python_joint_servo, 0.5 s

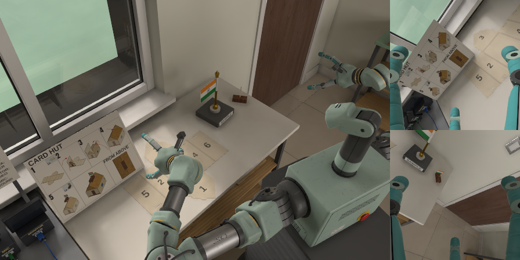R joints 53 84 -21 140 -133 80 -83, 457 -335 411, 87 18 -46, 33 -91 26, 142, tips 0 -82 147, 71 41 147, -71 41 147. L joints 49 105 -35 144 -138 66 -59, 416 418 356, 83 6 -55, -6 -98 -20, 142, tips 0 82 147, 71 -41 147, -71 -41 147. Torso joints 342. Base. Camera -295 640 1239, 62 -32 -72, -46 -89 0
right.servo_j([0.927, 1.468, -0.360, 2.442, -2.327, 1.397, -1.453])
right.gripper.move(0.142)
right.move_thumb(0.000, -0.082, 0.147)
right.move_index(0.071, 0.041, 0.147)
right.move_middle(-0.071, 0.041, 0.147)
left.servo_j([0.848, 1.837, -0.610, 2.511, -2.417, 1.151, -1.024])
left.gripper.move(0.142)
left.move_thumb(0.000, 0.082, 0.147)
left.move_index(0.071, -0.041, 0.147)
left.move_middle(-0.071, -0.041, 0.147)
torso.move(0.342)
base.move(0.000, 0.000, 0.000)

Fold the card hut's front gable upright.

right.servo_j([0.921, 1.474, -0.359, 2.440, -2.322, 1.385, -1.450])
left.servo_j([0.846, 1.833, -0.602, 2.514, -2.420, 1.160, -1.025])
base.move(-0.016, 0.120, -0.092)
